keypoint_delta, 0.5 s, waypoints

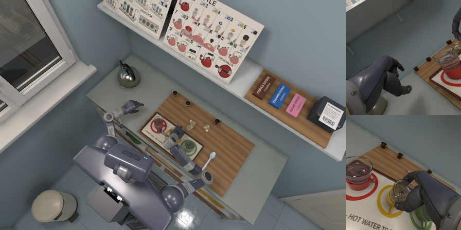R 89 1433 524, -9 98 17, 61 -8 79, 60, tips 15 10 124, 24 85 125, 6 85 125, -10 40 61, -21 39 55. L -162 1395 701, 59 71 38, -60 71 -38, 32, tips 15 -14 125, 15 -79 126, 6 -44 74, -10 -40 66, -22 -39 60. Base. Camera 2347, 5 91 42, 100 -5 0

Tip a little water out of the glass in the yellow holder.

R500491500509499511491502488t501534493i499484499m500482496r500501496l500501497 L500500500503497502498503498i500499500m500500500r500500500l500500500 B500500500
